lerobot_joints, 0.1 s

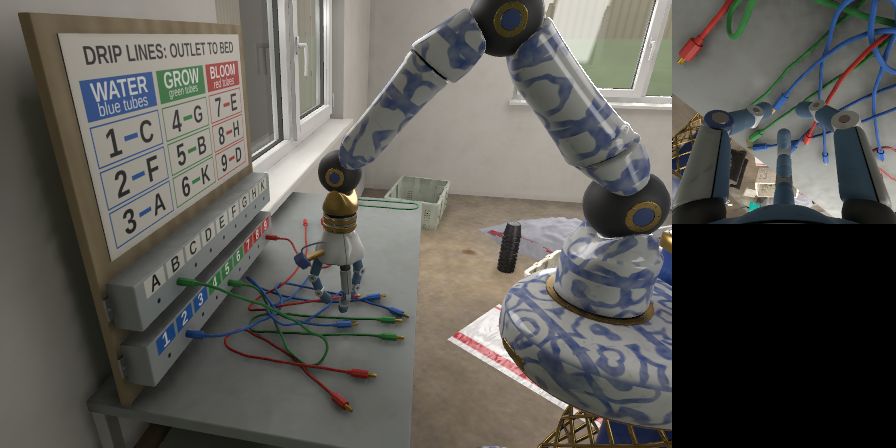R joints 15 34 -6 108 6 38 61, 476 -154 67, -1 1 -100, 6 -100 -1, 32, tips 0 -24 146, 21 12 147, -21 12 146. Torso joints 513. Base. Camera 608 530 529, -16 -90 -40, -98 18 0
{"j1.pos": 15.3, "j2.pos": 34.1, "j3.pos": -6.4, "j4.pos": 108.2, "j5.pos": 6.1, "j6.pos": 38.4, "j7.pos": 61.0, "grip.pos": 23, "thumb_x.pos": 0.0, "thumb_y.pos": -23.9, "thumb_z.pos": 146.4, "index_x.pos": 20.9, "index_y.pos": 11.9, "index_z.pos": 146.8, "middle_x.pos": -21.1, "middle_y.pos": 12.3, "middle_z.pos": 146.5, "t1.pos": 512.8, "forward.pos": 0.0, "left.pos": 0.0, "turn_left.pos": 0.0}

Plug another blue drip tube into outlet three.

{"j1.pos": 15.3, "j2.pos": 34.5, "j3.pos": -6.4, "j4.pos": 108.8, "j5.pos": 6.1, "j6.pos": 37.4, "j7.pos": 60.8, "grip.pos": 23, "thumb_x.pos": 0.0, "thumb_y.pos": -23.9, "thumb_z.pos": 146.4, "index_x.pos": 21.0, "index_y.pos": 11.8, "index_z.pos": 146.8, "middle_x.pos": -21.5, "middle_y.pos": 12.3, "middle_z.pos": 146.4, "t1.pos": 512.8, "forward.pos": 0.0, "left.pos": 0.0, "turn_left.pos": 0.0}
